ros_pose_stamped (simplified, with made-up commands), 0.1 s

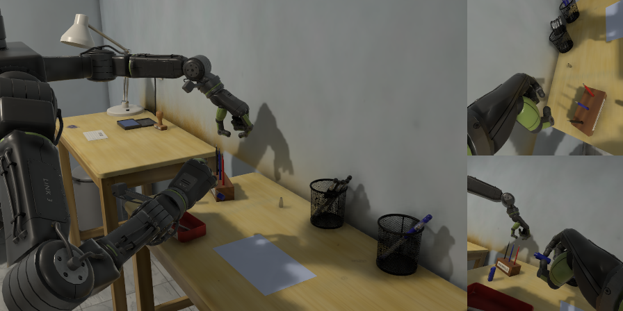R 393 -139 139, 58 65 -49, 59 7 80, 2, tips 19 33 107, 19 55 108, 6 45 63, -10 43 56, -22 42 51. L 606 84 147, 6 2 -100, -64 76 -3, 12, tips 17 -28 106, 17 -66 108, 6 -44 74, -10 -40 66, -22 -39 60. Base. Camera -32 -1092 564, 45 83 -33, 88 -48 -2
right_pose: {position: {x: 0.3929, y: -0.1390, z: 0.1394}, orientation: {x: 0.463, y: 0.728, z: 0.500, w: 0.082}}
right_gripper: {position: 0.0021}
right_thumb: {thumb_x: 0.0185, thumb_y: 0.0330, thumb_z: 0.1073}
right_index: {index_x: 0.0187, index_y: 0.0549, index_z: 0.1081}
right_middle: {middle_x: 0.0064, middle_y: 0.0453, middle_z: 0.0630}
right_ring: {ring_x: -0.0098, ring_y: 0.0428, ring_z: 0.0557}
right_little: {little_x: -0.0218, little_y: 0.0419, little_z: 0.0507}
left_pose: {position: {x: 0.6064, y: 0.0835, z: 0.1468}, orientation: {x: -0.344, y: 0.939, z: -0.003, w: 0.033}}
left_gripper: {position: 0.0115}
left_thumb: {thumb_x: 0.0174, thumb_y: -0.0280, thumb_z: 0.1063}
left_index: {index_x: 0.0174, index_y: -0.0656, index_z: 0.1079}
left_middle: {middle_x: 0.0062, middle_y: -0.0435, middle_z: 0.0741}
left_ring: {ring_x: -0.0098, ring_y: -0.0399, ring_z: 0.0657}
left_little: {little_x: -0.0216, little_y: -0.0387, little_z: 0.0598}
base: {forward: 0.0000, left: 0.0000, turn_left: 0.000}

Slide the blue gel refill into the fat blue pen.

right_pose: {position: {x: 0.3946, y: -0.1381, z: 0.1431}, orientation: {x: 0.487, y: 0.681, z: 0.546, w: -0.023}}
right_gripper: {position: 0.0000}
right_thumb: {thumb_x: 0.0187, thumb_y: 0.0401, thumb_z: 0.1042}
right_index: {index_x: 0.0203, index_y: 0.0457, index_z: 0.1023}
right_middle: {middle_x: 0.0064, middle_y: 0.0453, middle_z: 0.0631}
right_ring: {ring_x: -0.0101, ring_y: 0.0433, ring_z: 0.0559}
right_little: {little_x: -0.0214, little_y: 0.0420, little_z: 0.0507}
left_pose: {position: {x: 0.5968, y: 0.0807, z: 0.1509}, orientation: {x: -0.315, y: 0.949, z: -0.004, w: 0.027}}
left_gripper: {position: 0.0117}
left_thumb: {thumb_x: 0.0175, thumb_y: -0.0278, thumb_z: 0.1067}
left_index: {index_x: 0.0173, index_y: -0.0652, index_z: 0.1079}
left_middle: {middle_x: 0.0061, middle_y: -0.0437, middle_z: 0.0744}
left_ring: {ring_x: -0.0098, ring_y: -0.0398, ring_z: 0.0651}
left_little: {little_x: -0.0214, little_y: -0.0388, little_z: 0.0600}
base: {forward: -0.0001, left: 0.0002, turn_left: 0.000}
